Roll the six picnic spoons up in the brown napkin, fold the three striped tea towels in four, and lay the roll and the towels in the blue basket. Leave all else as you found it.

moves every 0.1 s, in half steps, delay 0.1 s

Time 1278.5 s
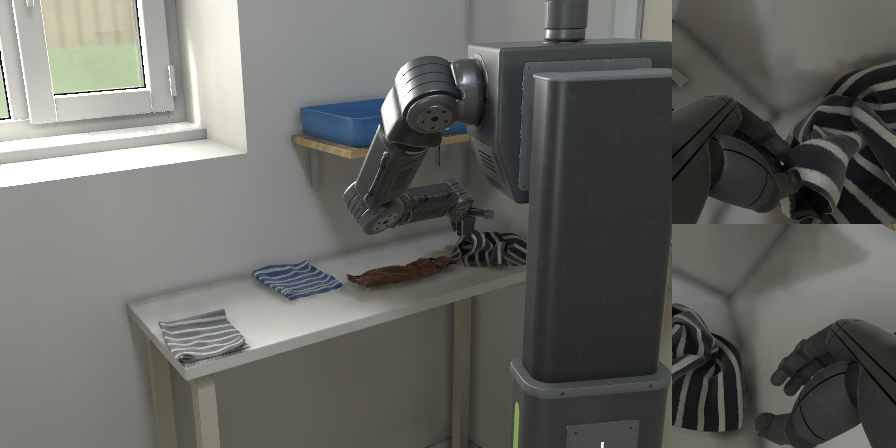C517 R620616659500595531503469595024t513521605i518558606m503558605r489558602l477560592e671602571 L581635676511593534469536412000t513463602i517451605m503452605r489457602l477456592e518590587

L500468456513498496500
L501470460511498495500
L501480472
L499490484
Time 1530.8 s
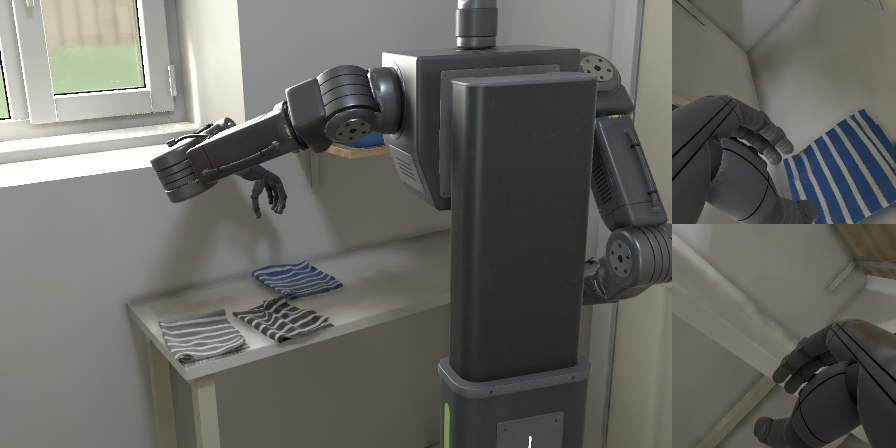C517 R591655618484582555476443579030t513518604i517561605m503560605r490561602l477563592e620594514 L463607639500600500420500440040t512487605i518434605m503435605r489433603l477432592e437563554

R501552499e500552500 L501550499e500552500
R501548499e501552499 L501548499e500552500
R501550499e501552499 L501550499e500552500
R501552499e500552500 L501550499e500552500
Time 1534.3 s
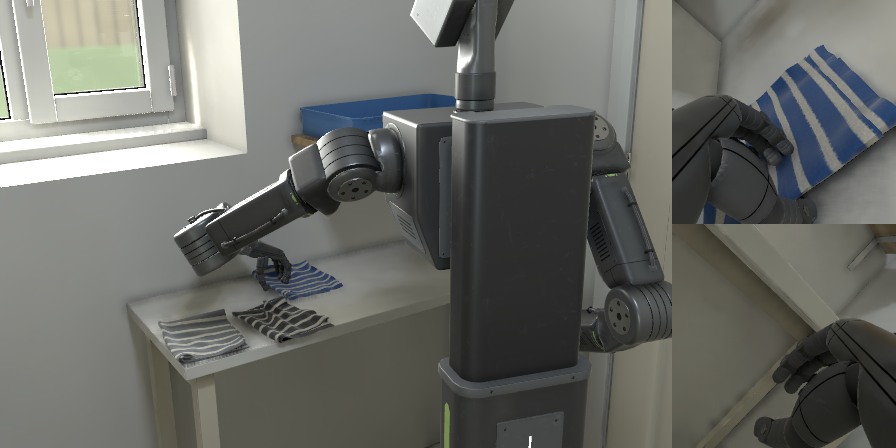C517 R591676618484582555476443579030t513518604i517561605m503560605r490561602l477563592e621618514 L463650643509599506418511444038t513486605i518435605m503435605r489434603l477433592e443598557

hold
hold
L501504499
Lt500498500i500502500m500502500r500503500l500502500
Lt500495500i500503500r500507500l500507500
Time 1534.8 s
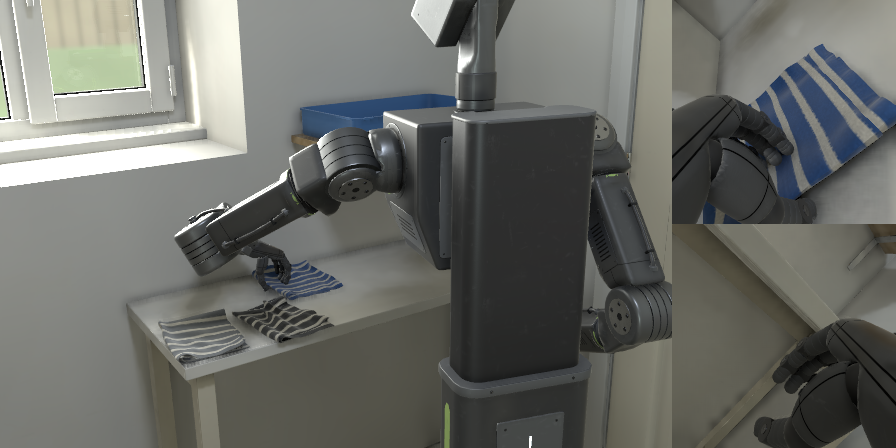C517 R591676618483582555476443579030t513518604i517561605m503560605r490561602l477563592e621618514 L463651643508599506417510444038t513486604i518435605m503436605r489434603l477433592e443598557

Lt501488498i500506499m500503499
Lt501482496i500509498m500505498r500505499l500505500
Lt502480495i500510498m500506499r500503499l500503500
L503500500m500506499r500503500l500503500
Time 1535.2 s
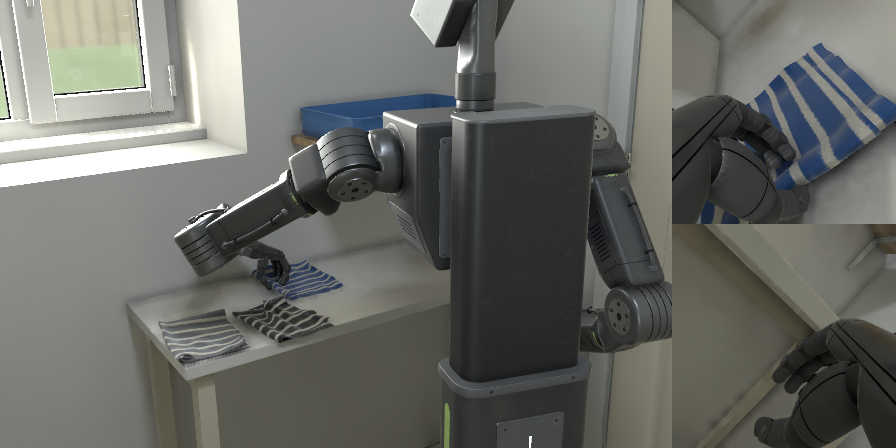C517 R591676618484582555476443579030t513518604i517561605m503560605r490561602l477563592e621618514 L463651643509599505417510444019t513473602i518443604m503440604r489441602l477440592e443598557

L501500499t500497500i500504500m500504500r500504500l500504500
L501502499t499503502i500501501r500505500l500504500
Lt499505502i500500501m500501501l500504500
Lt499505502i500499501m500501501r500504500l500504500
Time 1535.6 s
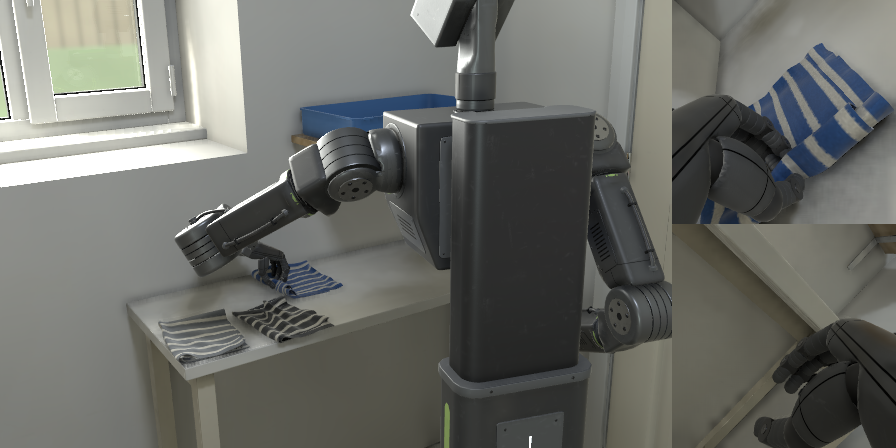C517 R591676618484582555476443579030t513518604i517561605m503560605r490561602l477563592e621618514 L463651643509599506418511444010t514468602i518448604m503444604r489446602l477444592e443598557

L501504499
Lt500503501
Lt500503501r500501500l500501500
L501504499
Lt500504501i500498500
Lt500505501i500497501m500500501r500498500l500498500
Lt500507501i500495501m500498501r500494500l500494500
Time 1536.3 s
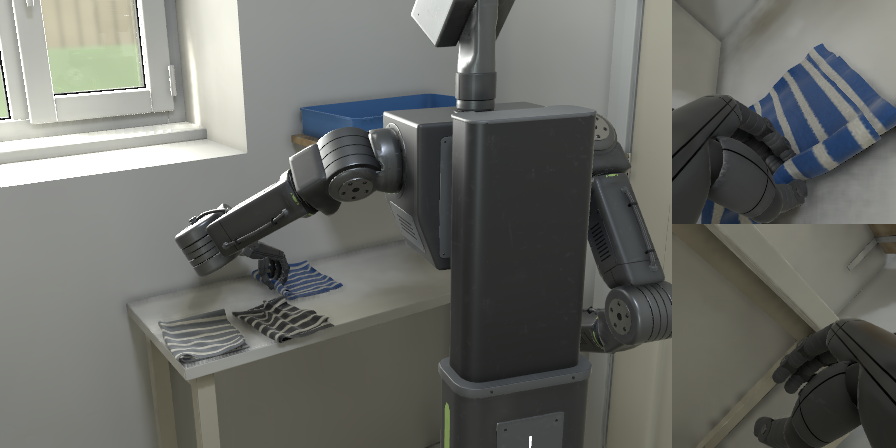C517 R591676618483582555476443579030t513518604i517561605m503560605r490561602l477563592e621618514 L463651643509599506418511444013t513472603i517448604m503445605r489450602l477448592e443598557

Lt499508502i500494501m500496501r500492500l500493500
Lt499508501r500493500l500493500
Lt499509501i500495500m500496500
Lt499510501m500496500
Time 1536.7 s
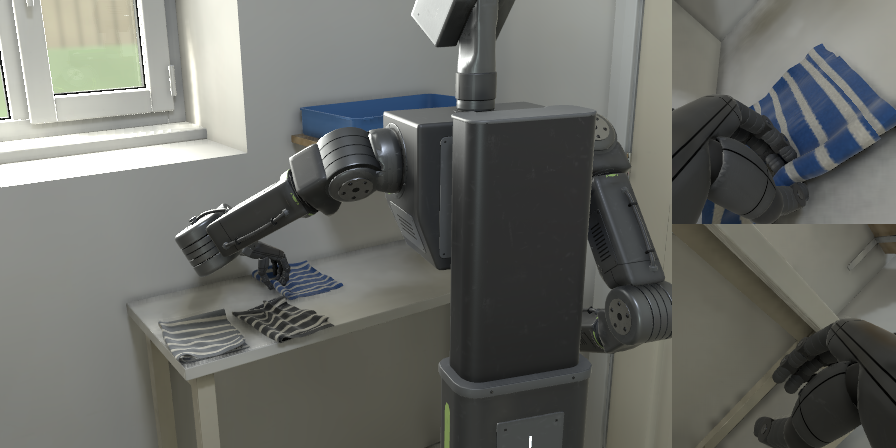C517 R591676618483582555476443579030t513518604i517561605m503560605r490561602l477563592e621618514 L464651643509599506418511444019t513474603i517442605m503443605r489441602l477440592e443598557

Lt499510502
L500504497t500506502i500501501m500501501r500502500l500502500
Lt500499500i500501500m500501500r500505500l500505500
Lt501492498i500506499m500503499
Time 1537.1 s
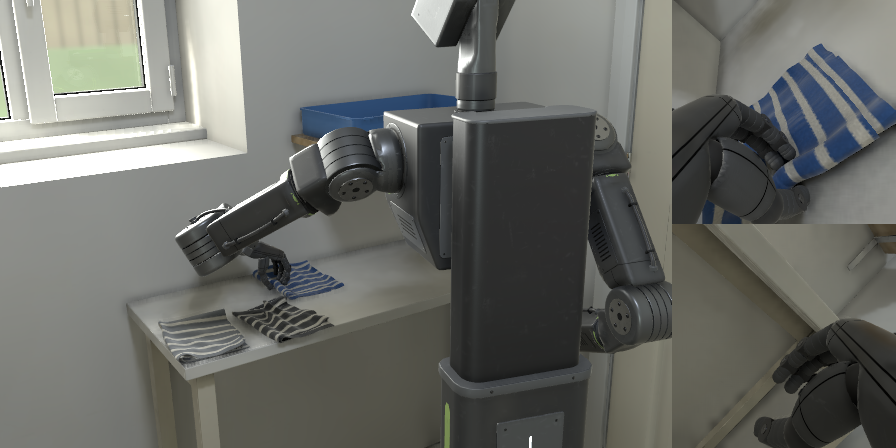C517 R591676618483582555476443579030t513518604i517561605m503560605r490561602l477563592e621618514 L464651643509599506418511444023t513476604i517441605m503441605r489442602l477440592e443598558

Lt502484495i500510497m500506498r500504500l500504500
Lt501488497i500507498m500504499
Lt501488496i500508498m500504499
Lm500504500r500502500l500502500
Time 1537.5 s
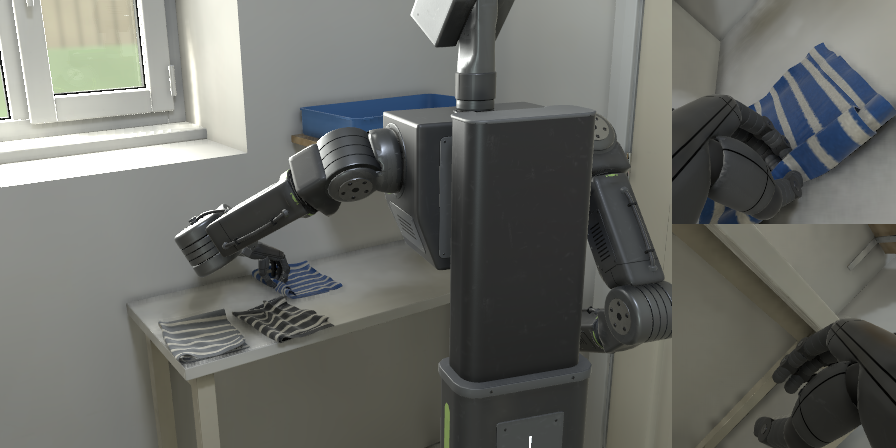C517 R591676618484582555476443579030t513518604i517561605m503560605r490561602l477563592e621618514 L463651643509599506418511444006t514465601i517447604m503445604r489446602l476445592e443598557

L501504499
Lt500496499r500502500l500502500
Lt500500501i500502500m500501500r500502500l500502500
Lt500502502i500501501
L501506499t499504502i500500501m500500501r500502500l501502500
hold
Lt499504501r500502500l500502500
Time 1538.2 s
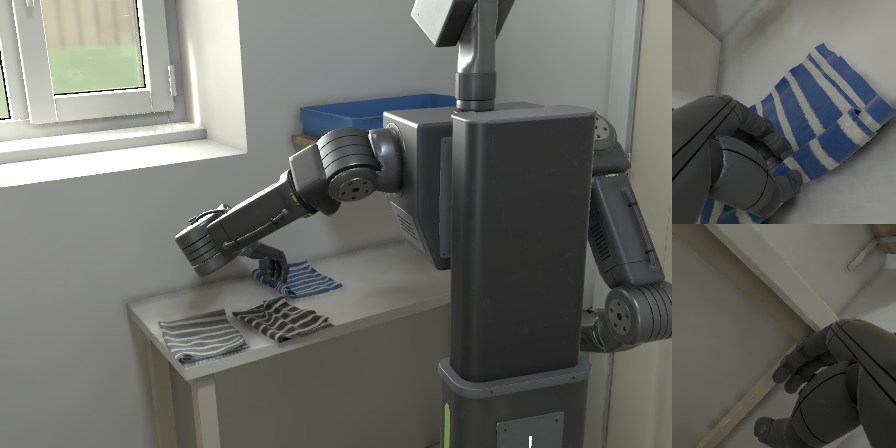C517 R591676618483582555476443579030t513518604i517561605m503560605r490561602l477563592e621618514 L463651643509599506418511444004t513465602i518449604m503447604r489450602l477449592e443598557

L501506499t500502501m500501500
Lt500495499i500504499m500503500
Lt501488496i500507498m500504499
Lt501488495i500507498m500504499
Lt501488495i499508498m500505499r500501500l500501500
L501504499t501487494i499509497r500502500
hold
L500506500i500509497m500505498l500501500
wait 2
L501506499
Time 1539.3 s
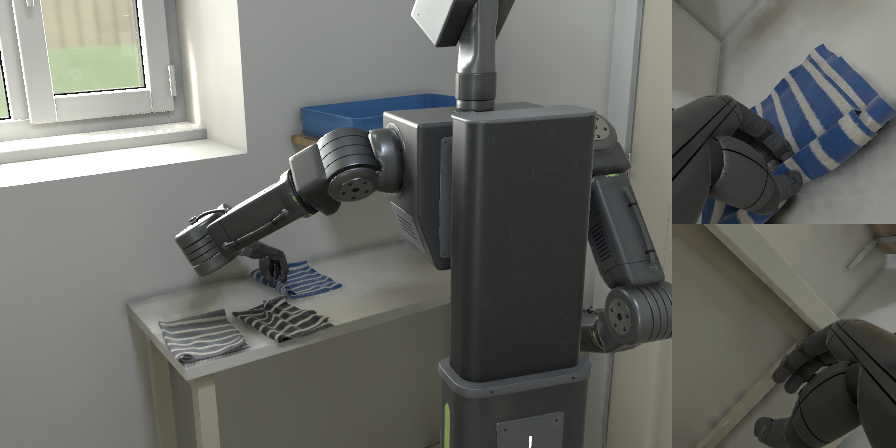C517 R591676618483582555476443579030t513518604i517561605m503560605r490561602l477563592e621618514 L463651643509599506418511444002t513464602i518450605m503450604r489453602l476452592e443598557

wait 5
L501496499
L503492500
L503488500
L504484499t501487495r500501500l501501500
L504480499501500501500
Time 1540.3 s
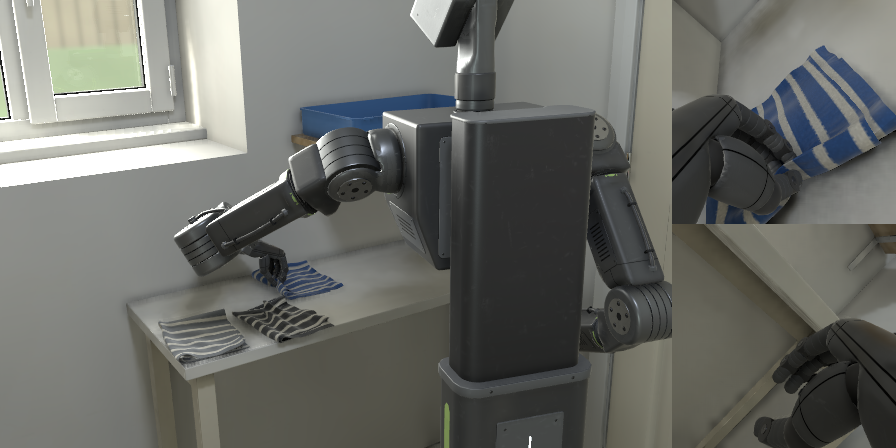C517 R591676618484582555476443579030t513518604i517561605m503560605r490561602l477563592e621618514 L464650643509599506417511445000t513463602i518451604m503451604r489453602l476452592e443598557

L506476500i499509497m501504499
L507474499t501487494r500501500
L507470499l500501500
L507468499500498500500t502486494i500510497
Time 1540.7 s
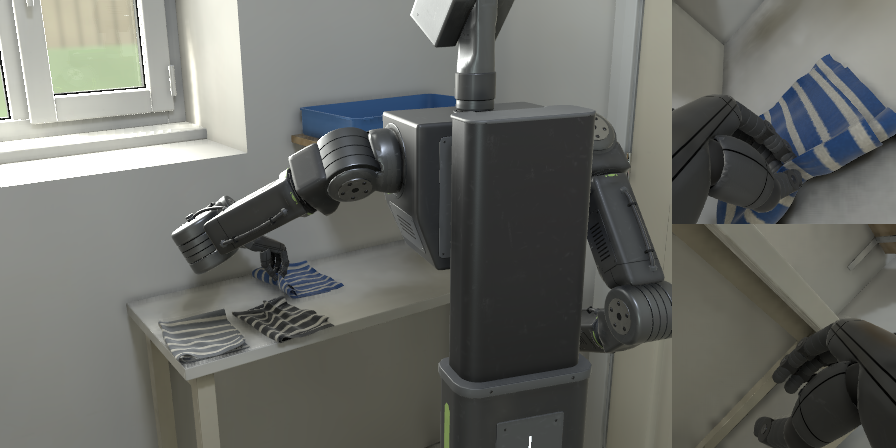C517 R591676618484582555476443579030t513518604i517561605m503560605r490561602l477563592e621618514 L464646643508599506417510445000t513463602i517450605m504451605r489454602l477453592e442597557

L507466499
L508466500m500505498r500501500
L510464499i500511496l500501500
L510464499m500506498
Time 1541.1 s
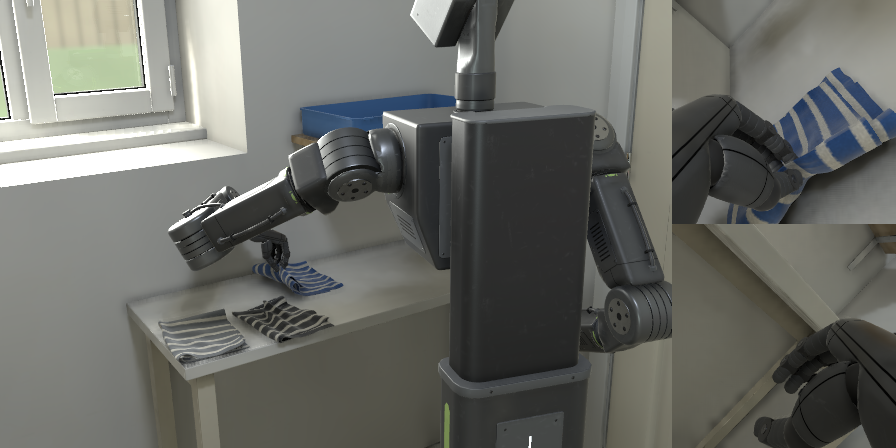C517 R591676618484582555476443579030t513518604i517561605m503560605r490561602l477563592e621618514 L465641643508599506418510444000t514463603i517450605m504451605r489455602l477454592e441595556

L509464497
L507464499500498500500t501485493
L508464500r500501500
L508464500
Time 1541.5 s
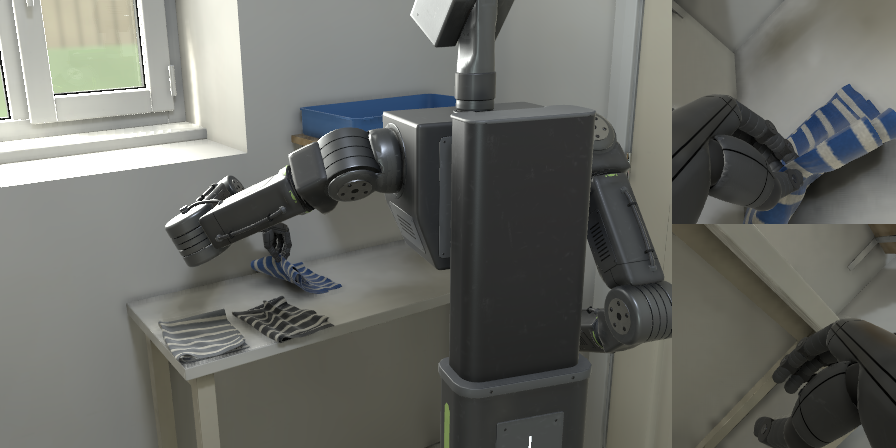C517 R591676618484582555476443579030t513518604i517561605m503560605r490561602l477563592e621618514 L466635643508599506418510443000t514463603i518451605m504452605r489456602l477454592e440593556

L508466500
L507476499
hold
hold
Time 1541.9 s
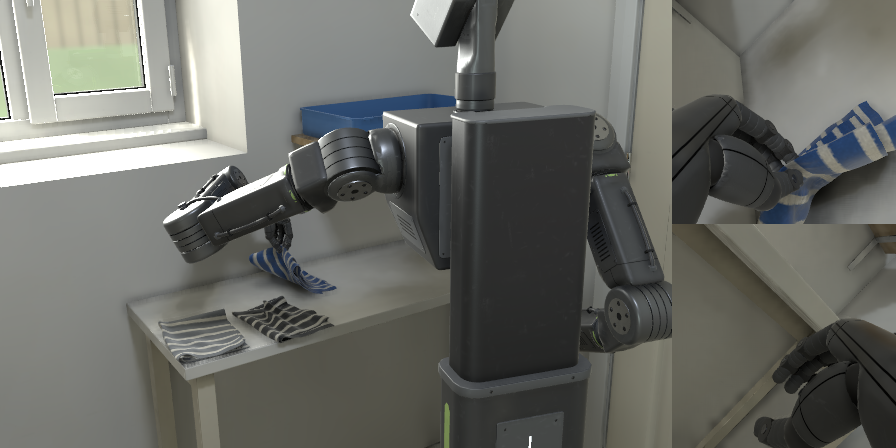C517 R591676618484582555476443579030t513518604i517561605m503560605r490561602l477563592e621618514 L467630643508599506418510443000t514463603i518451605m504452605r489456602l477454592e439591556

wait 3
L503484497501498499500
L502468496501494499500
L503458494503492497500
L503456494503492497500
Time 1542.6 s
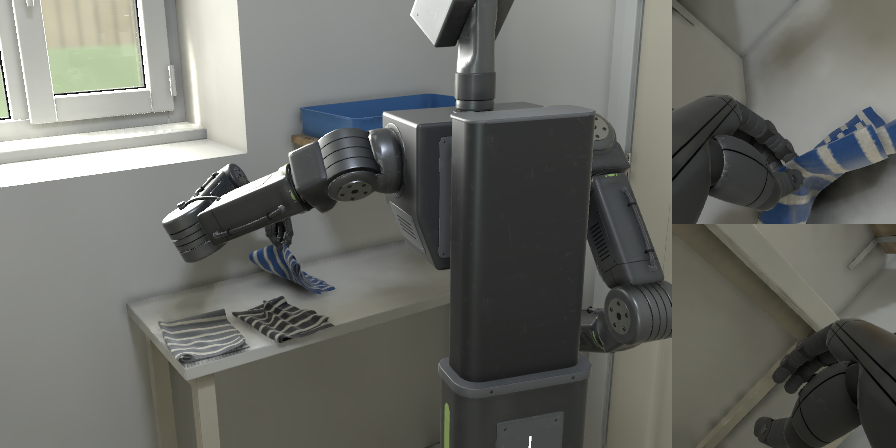C517 R591676618484582555476443579030t513518604i517561605m503560605r490561602l477563592e621618514 L468628643509599507419511442000t514463603i518451605m504452605r489456602l477454592e439590556

L504456493503494494500
L503454494503494494500
L503454494503492494500
L504454496503492494500
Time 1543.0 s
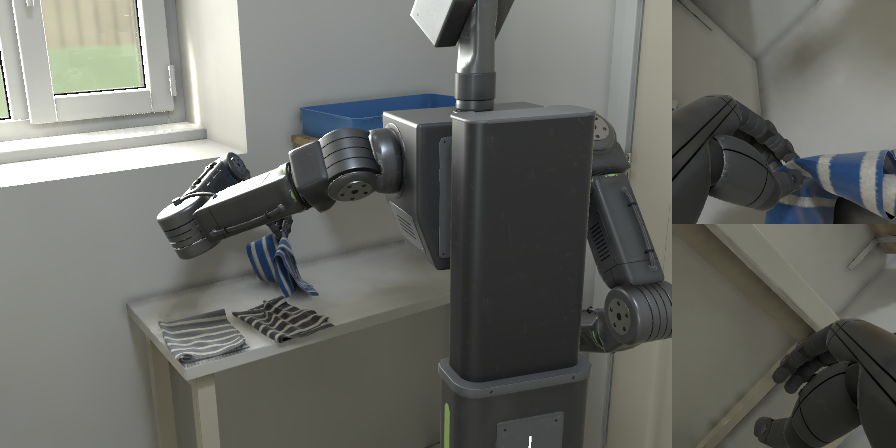C517 R591676618484582555476443579030t513518604i517561605m503560605r490561602l477563592e621618514 L468620643511599509422514439000t514463603i518451605m504452605r489456602l477454592e437588554

L503454494504492496500
L503454494504492496500e489478488
L504456493504492496500
L502456493506490495500
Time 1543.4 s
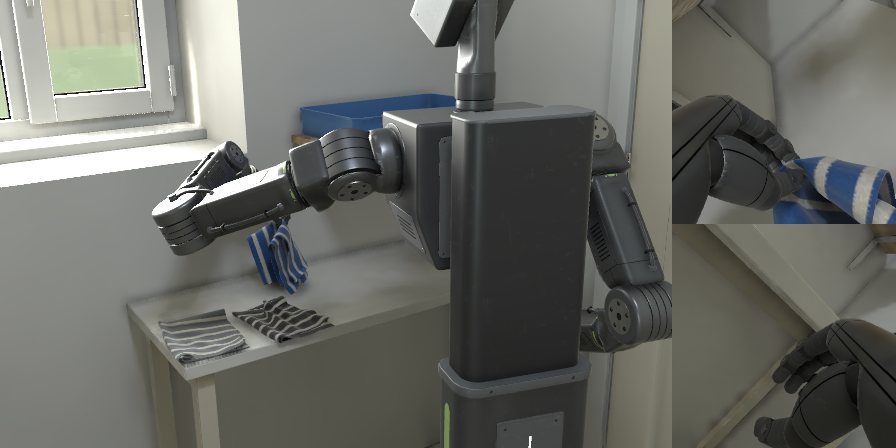C517 R591676618484582555476443579030t513518604i517561605m503560605r490561602l477563592e621618514 L468612642513598512426518435000t514463603i518451605m504452605r489456602l477454592e435585552

L500454492507486493500
L500452492510482493500
L499452490510480493500
L499454490511478495500
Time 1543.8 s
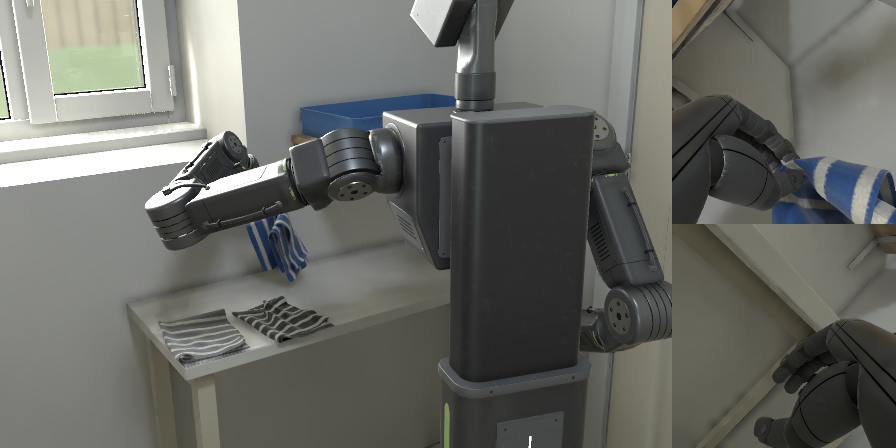C517 R591676618484582555476443579030t513518604i517561605m503560605r490561602l477563592e621618514 L468605641515597517432523431000t514463603i518451605m504452605r489456602l477454592e433582548

L499454490510478493500
L500454492513478493500
L500454492512480492500
L499454490513480493500
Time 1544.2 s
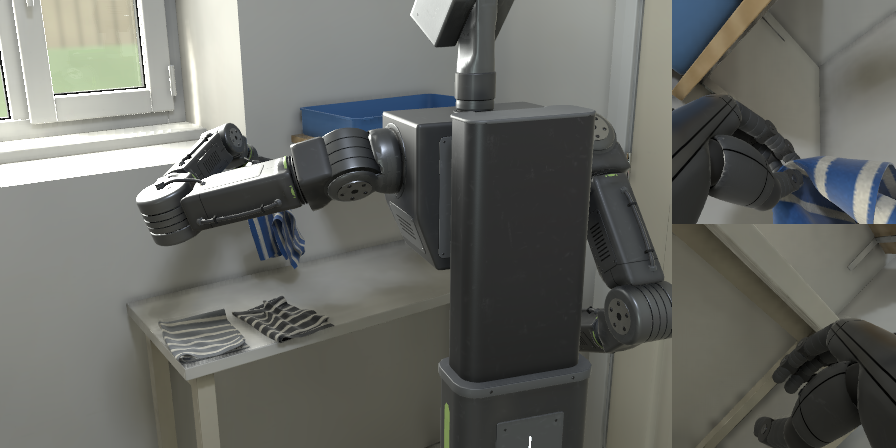C517 R591676618484582555476443579030t513518604i517561605m503560605r490561602l477563592e621618514 L467597640516595525442530424000t514463603i518451605m504452605r489456602l477454592e432578542

L499452490510480493500
L499454490510478493500
L500452492510478493500
L500454492513478493500
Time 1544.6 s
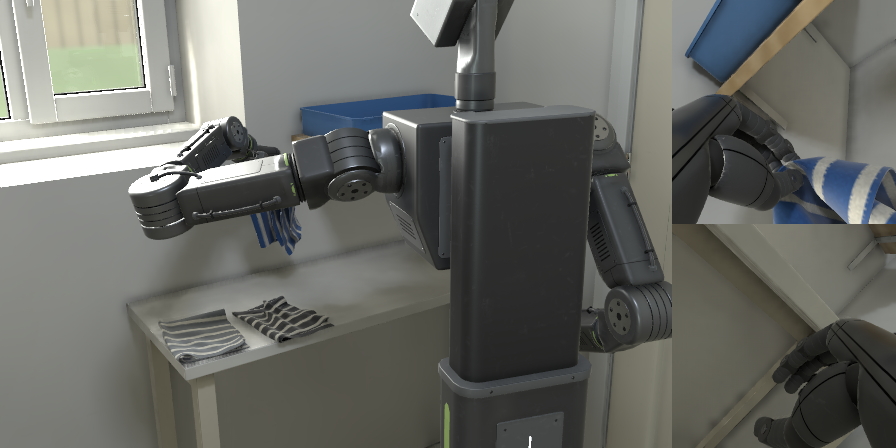C517 R591676618484582555476443579030t513518604i517561605m503560605r490561602l477563592e621618514 L467589639516593534453537420000t514463603i518451605m504452605r489456602l477454592e430573536

L500454492513480493500
L500454492513480493500
L499452493510480493500
L499452493510478493500
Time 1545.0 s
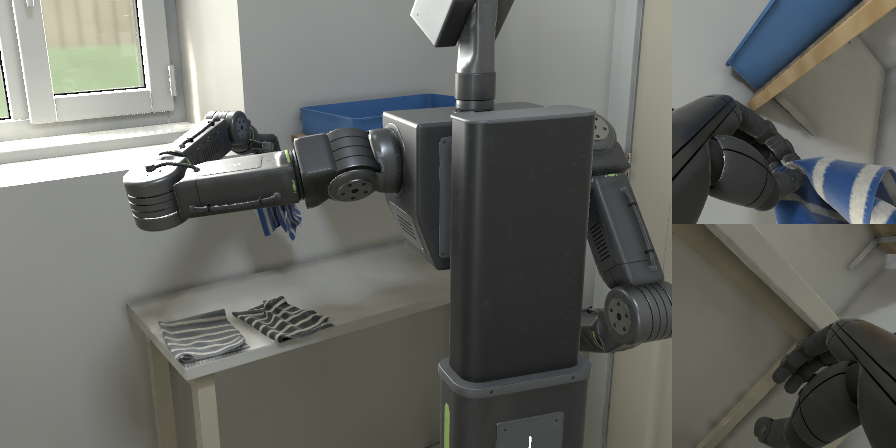C517 R591676618484582555476443579030t513518604i517561605m503560605r490561602l477563592e621618514 L466581638515589542465545418000t514463603i518451605m504452605r489456602l477454592e430568531

L500454492510478493500
L500456492511480495500
L500468494510486496500
hold
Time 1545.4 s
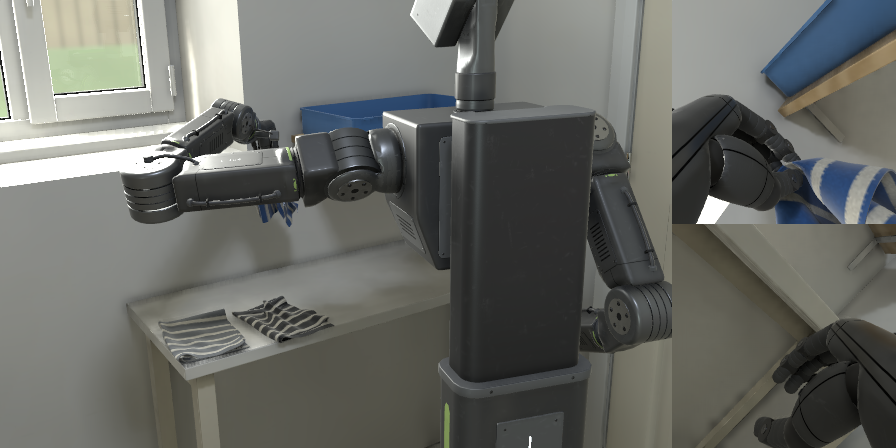C517 R591676618484582555476443579030t513518604i517561605m503560605r490561602l477563592e621618514 L466573637513586549478551417000t514463603i518451605m504452605r489456602l477454592e430564528

L501496499501498499500
hold
hold
hold
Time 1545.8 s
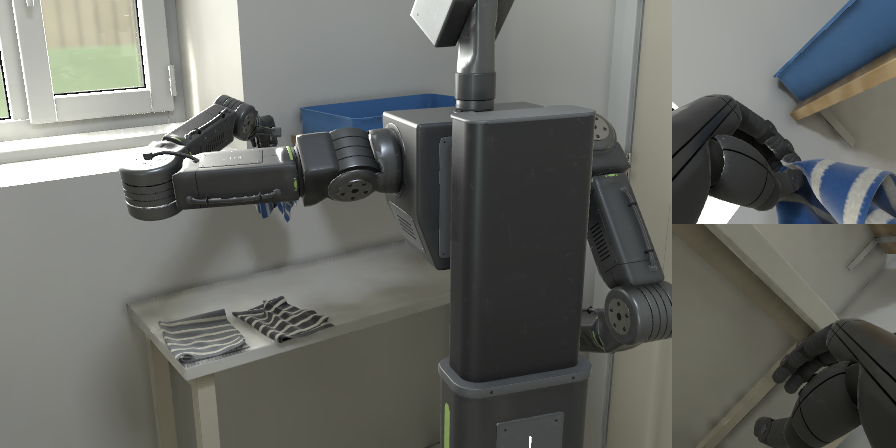C517 R591676618484582555476443579030t513518604i517561605m503560605r490561602l477563592e621618514 L465571637512585552481553417000t514463603i518451605m504452605r489456602l477454592e430563527

hold
hold
hold
hold
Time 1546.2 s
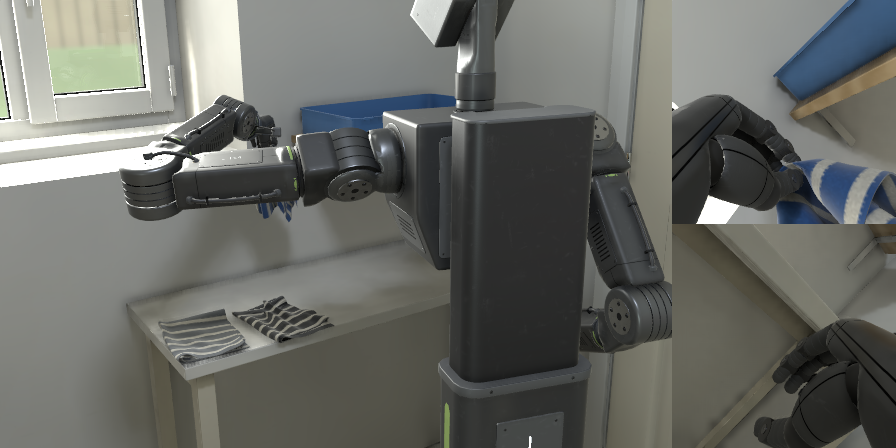C517 R591676618484582555476443579030t513518604i517561605m503560605r490561602l477563592e621618514 L465571637512585552481553417000t514463603i518451605m504452605r489456602l477454592e430563527

hold
hold
R501498499 L504496499
R501490499e500490500 L503488500e500490500
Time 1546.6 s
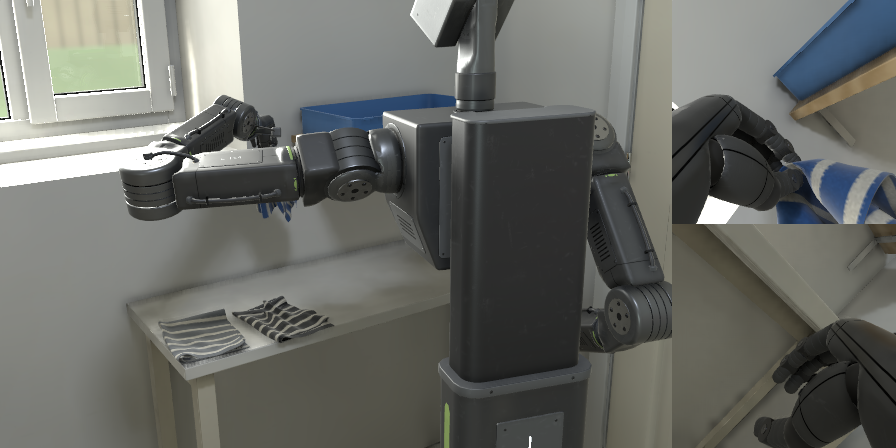C517 R591676618484582555476443579030t513518604i517561605m503560605r490561602l477563592e621618514 L465571637512585552481553417000t514463603i518451605m504452605r489456602l477454592e430563527

R503480500e500480500 L503476500e500478500
R503466500e499466501 L503464500e500464500
R503456500e500456500 L504454499e500454500
R501444499e503448497 L504444499e500450500
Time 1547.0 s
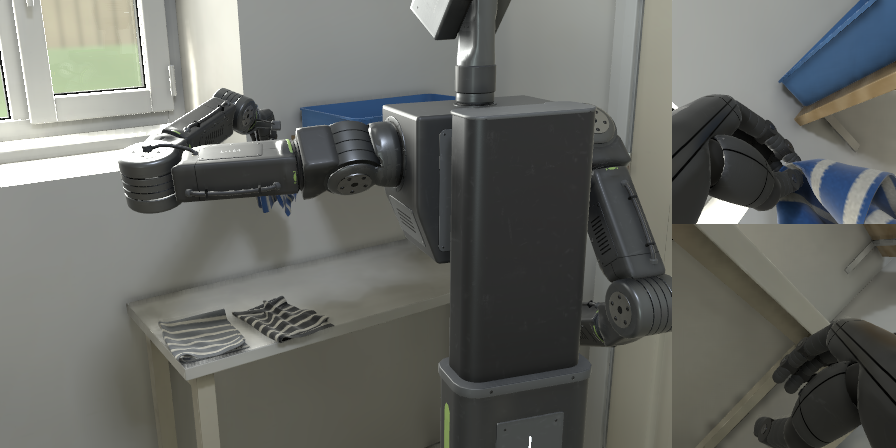C517 R591672618484582555476443579030t513518604i517561605m503560605r490561602l477563592e621615514 L465567637512585552481553417000t514463603i518451605m504452605r489456602l477454592e430560527

R501440499e506446497 L501438499e500450503
R501440499e506446497 L501438499e500452503
R501444499e503448500 L503442500e500452503
R503450500e499450501 L503448500e500450500
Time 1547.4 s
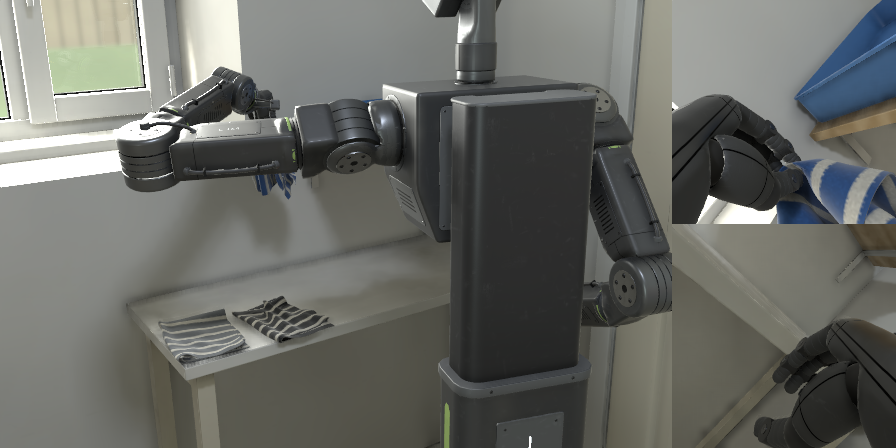C517 R591662618484582555476443579030t513518604i517561605m503560605r490561602l477563592e622606513 L465557637512585552481553417000t514463603i518451605m504452605r489456602l477454592e430551527

R503450500e499450501 L503450500e500448500
R503448500e500450500 L503448500e500448500
R501448499e500450500 L504448499e500450500
R501452499e499450501 L503450497e500450500
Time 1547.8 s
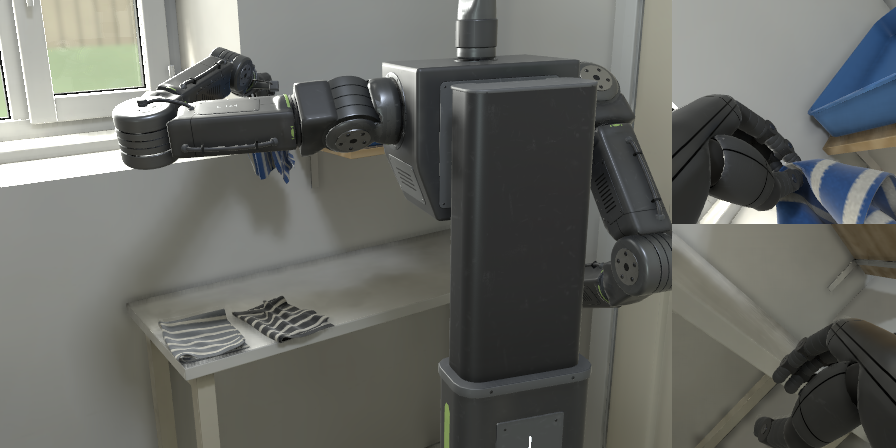C517 R591653618484582555476443579030t513518604i517561605m503560605r490561602l477563592e622597513 L465548637512585552481553417000t514463603i518451605m504452605r489456602l477454592e430543528

R500450500e499448501 L503448497e500448500
R501448501e499448501 L501446499e500446500
R503446500e500446500 L503444500e500446500
R503446500e500446500 L503444500e500446500
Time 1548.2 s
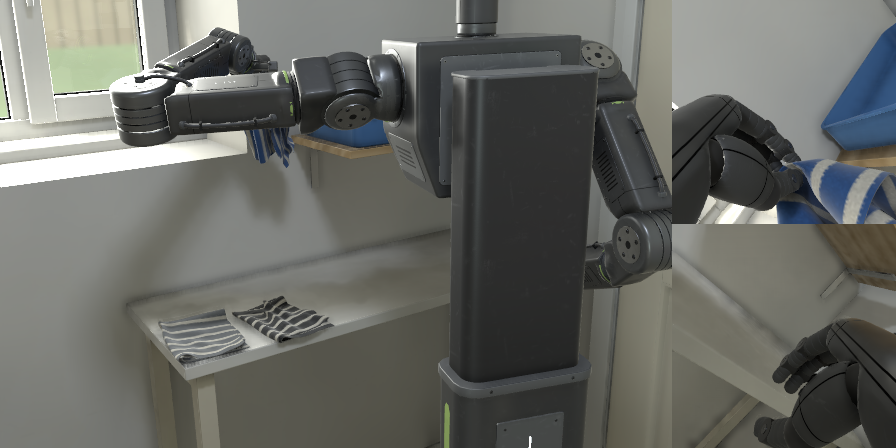C517 R591644618484582555476443579030t513518604i517561605m503560605r490561602l477563592e622588513 L465539636512585552481553417000t514463603i518451605m504452605r489456602l477454592e430534527

R501446499e500446500 L504446499e500446500
R501446499e500446500 L504444499e500446500
R501446499e500446500 L504446499e500446500
R503448500e500446500 L503446500e500446500
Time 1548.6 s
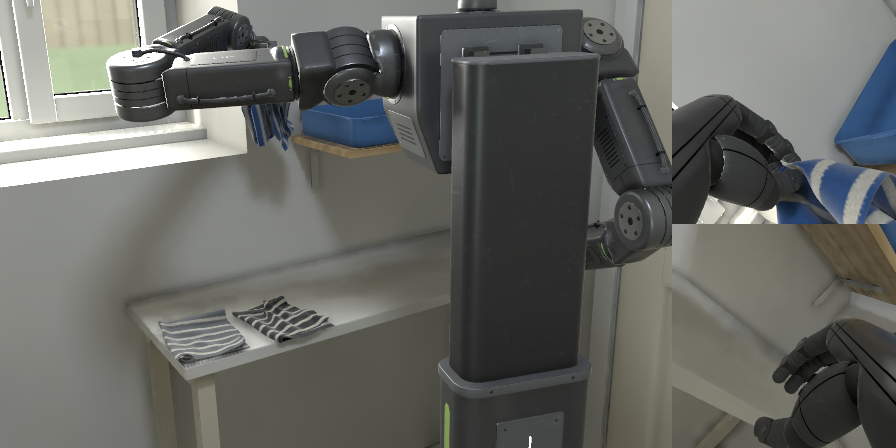C517 R591635618484582555476443579030t513518604i517561605m503560605r490561602l477563592e622579513 L465530637512585552481553417000t514463603i518451605m504452605r489456602l477454592e430524527

R503448500e500446500 L503446500e500446500
R503448500e499448501 L503446500e500446500
R501452499e497448500 L504450499e500446497
R501460499e494452503 L503460497e500446494
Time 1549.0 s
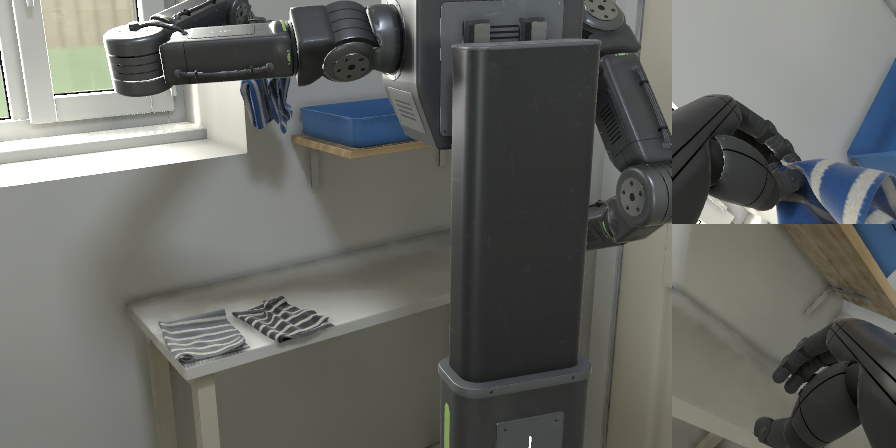C517 R591626618484582555476443579030t513518604i517561605m503560605r490561602l477563592e622570513 L465521637512585552481553417000t514463603i518451605m504452605r489456602l477454592e430515528

R501472499e494466503 L503472497e502460496
Le500478497
L503494500
hold
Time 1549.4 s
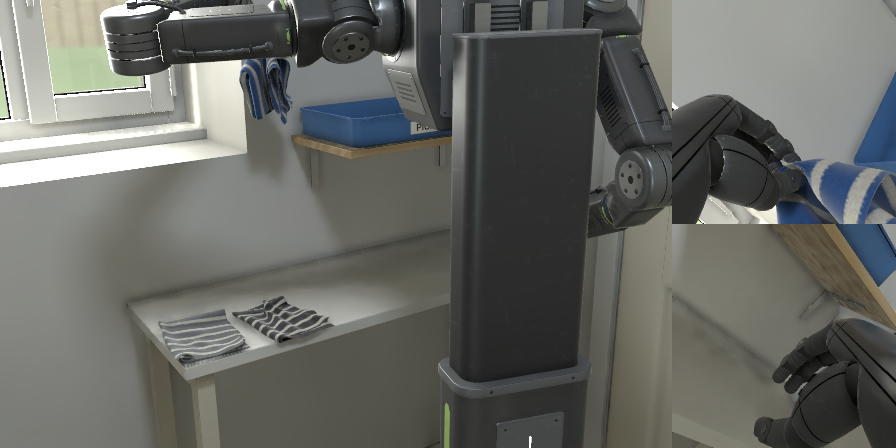C517 R591622618484582555476443579030t513518604i517561605m503560605r490561602l477563592e621563514 L465517636512585552481553417000t514463603i518451605m504452605r489456602l477454592e430508527

L503496500
hold
hold
hold
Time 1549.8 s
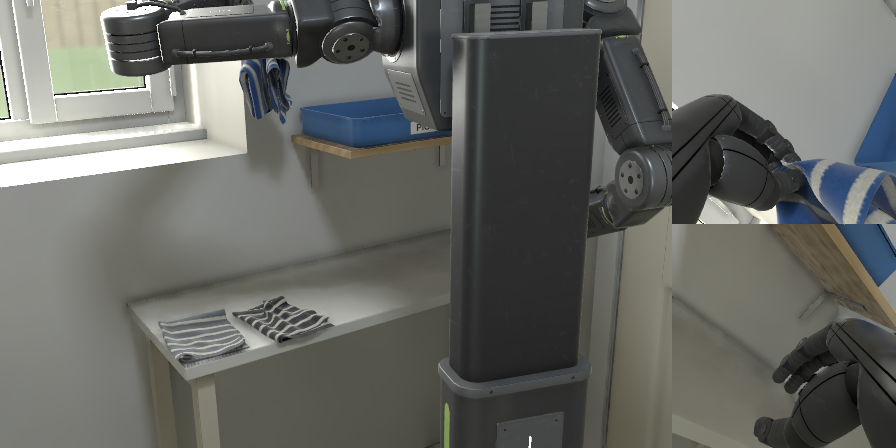C517 R590621618484582555476443579030t513518604i517561605m503560605r490561602l477563592e621563514 L465516637512585552481553417000t514463603i518451605m504452605r489456602l477454592e430508527

hold
hold
hold
B497496503
B491487507
